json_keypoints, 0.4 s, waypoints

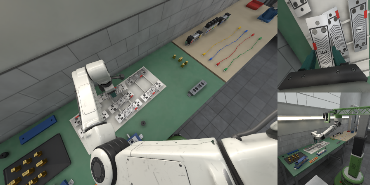R 796 144 938, 1 0 -100, -99 12 -1, 53. Base. Head -37 66. Camera 490 159 1491, 33 -25 -91, -60 -80 0
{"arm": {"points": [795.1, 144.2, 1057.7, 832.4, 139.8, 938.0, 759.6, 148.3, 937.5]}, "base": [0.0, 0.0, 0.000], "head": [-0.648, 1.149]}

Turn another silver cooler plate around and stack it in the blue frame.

{"arm": {"points": [708.8, 180.6, 1085.0, 728.1, 154.9, 965.0, 689.0, 205.9, 965.1]}, "base": [0.2, 0.4, 0.000]}
